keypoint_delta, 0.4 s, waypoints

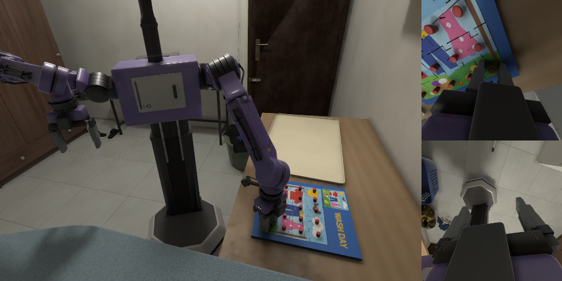R -436 354 629, 0 100 0, -99 0 -15, 94. L 143 622 516, 0 100 0, -80 0 -60, 30. Base. Camera 649, -3 50 86, 100 7 0

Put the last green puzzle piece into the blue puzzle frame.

R500500500 L499473504 B500500500
